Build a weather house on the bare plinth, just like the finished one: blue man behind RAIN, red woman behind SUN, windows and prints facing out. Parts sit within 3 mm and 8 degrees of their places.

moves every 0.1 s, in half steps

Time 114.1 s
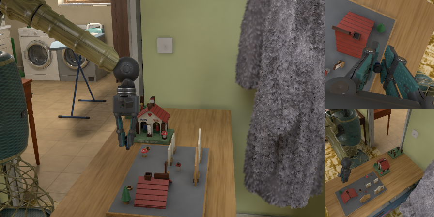C519 R467620519497595469400500509014e365509549

R503434582500490502500
R503460598498490502500e488474552
R504484604500490500500
R504496608500488500500e496492519
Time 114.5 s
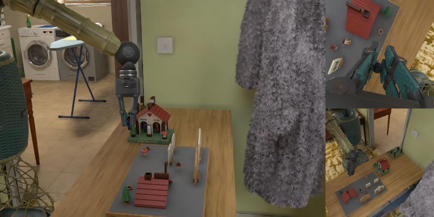C519 R468612540499595467400499501014e361503559

R502498608502488500500e499496512
R502500606502490500500e503494530
R505500610502488500500e508494535
R505500612500488500500e512502513
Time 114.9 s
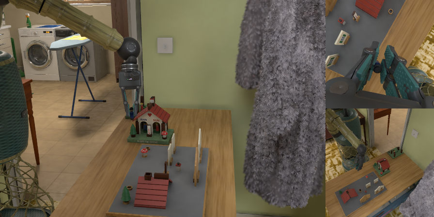C519 R469612564502595467400499492014e362502565

R504500608500488500500e512504513
R504500604502488500500e512502531
R503498610502488502500e513500539
R501498613502488500500e520508516
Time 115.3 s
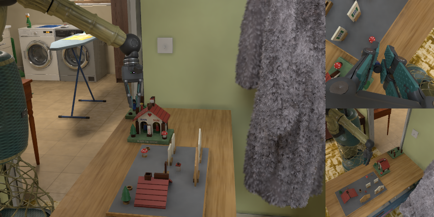C519 R469612588505595468402499483014e365502571

R504500608502488500500e522510516
R504502604502486500500e522506534
R505500610500486500500
R503498612500488500500
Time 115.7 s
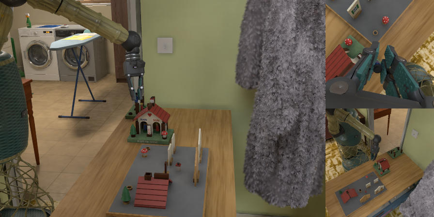C519 R470612612508595468404499473014e369503579

R502500608502488500500
R504500606502486500500
R504498608500486500500
R503500610500488500500e525518543
